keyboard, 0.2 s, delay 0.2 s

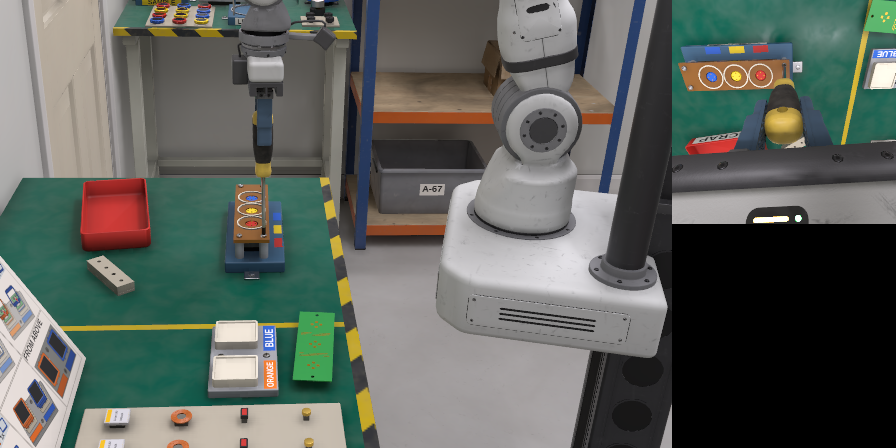R -90 462 1209, -1 100 0, 14 0 -99, 31. Base. Camera 691, 2 45 89, 100 -4 0

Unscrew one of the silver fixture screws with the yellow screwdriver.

> s1 q24 x31
